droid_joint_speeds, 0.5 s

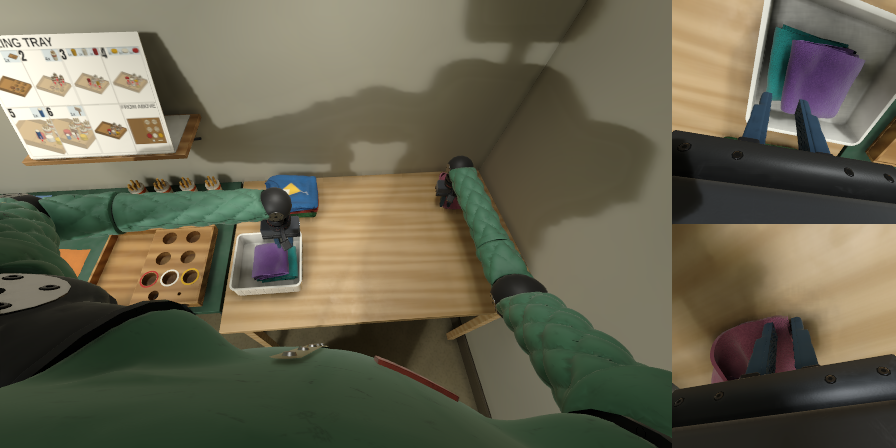R joints 36 14 -26 58 21 -87 9, 901 -279 796, 1 -9 -100, -8 99 -9, 18. L joints 37 61 -73 126 51 -82 85, 496 275 932, -1 3 -100, -34 94 3, 28. Torso joints 932. Base. Camera 133 19 1678, 53 12 -84, 23 -97 0

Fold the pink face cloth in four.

[0.00, 0.01, 0.00, -0.01, 0.00, 0.00, -0.01, 0.95, 0.00, 0.00, 0.00, 0.00, 0.00, 0.00, 0.00, 0.74, 0.000, 0.000, 0.000, 0.000]
